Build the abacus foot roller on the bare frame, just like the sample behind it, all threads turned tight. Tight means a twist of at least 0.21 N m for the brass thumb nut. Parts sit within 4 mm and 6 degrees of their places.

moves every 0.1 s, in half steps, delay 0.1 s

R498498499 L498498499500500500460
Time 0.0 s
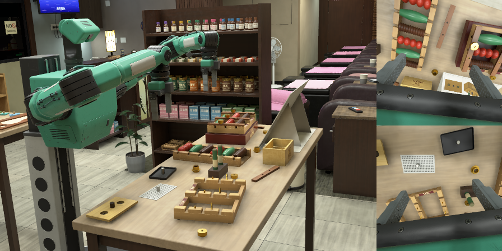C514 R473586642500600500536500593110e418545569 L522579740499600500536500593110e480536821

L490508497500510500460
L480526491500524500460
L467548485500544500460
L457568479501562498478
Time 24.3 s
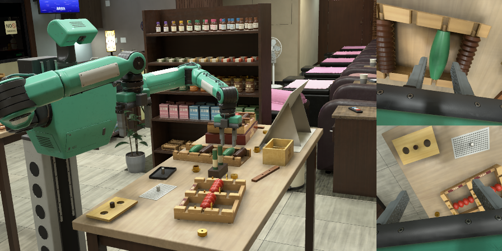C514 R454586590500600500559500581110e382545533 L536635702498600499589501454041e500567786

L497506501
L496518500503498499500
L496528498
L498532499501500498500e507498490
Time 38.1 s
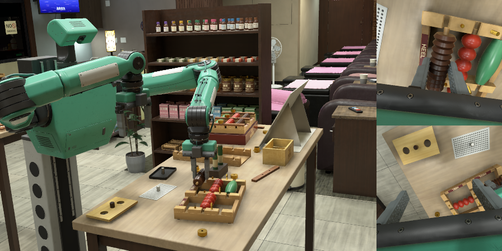C514 R454586589500600500559500581110e382545533 L505635609500600500596500473032e517556698

L500522504502500501500
L500530504
L499532502
L497526501
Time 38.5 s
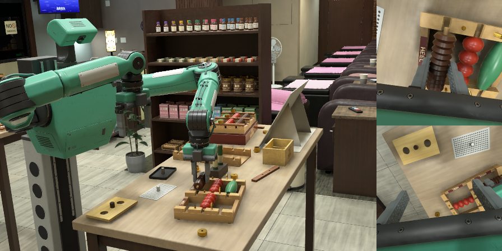C514 R454586589500600500559500581110e382545533 L505640609500600501596501473032e517560697

L497518501
L499508502
hold
hold
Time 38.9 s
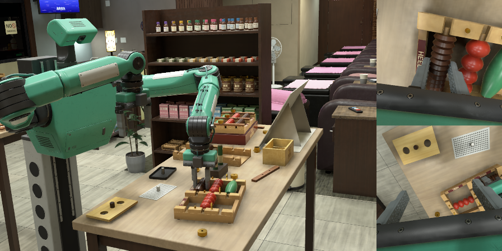C514 R454586589500600500559500581110e382545533 L505644609500600501596501473032e517561696

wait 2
L498498504
L500498504e498494499
Le499498497
hold
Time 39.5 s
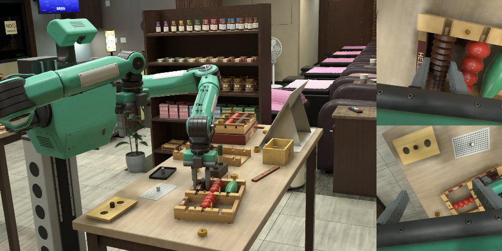C514 R454586589500600500559500581110e382545533 L505644610499600501596501473032e517561697

hold
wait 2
L498498499
hold
hold
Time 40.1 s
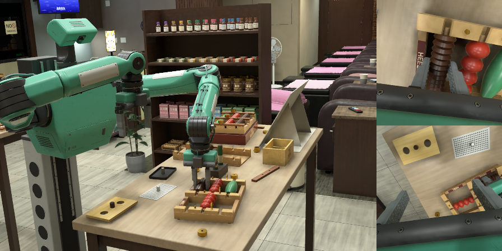C514 R454586589500600500559500581110e382545533 L505644609500600501596501473032e517561696

L499498502
hold
L499498502500500500510
hold
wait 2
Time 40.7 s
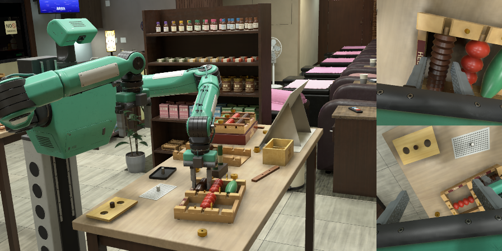C514 R454586589500600500559500581110e382545533 L505644609499600501596501473042e517561696

L499494502
L498476504
L498454508
L494440531498502499500e503468531
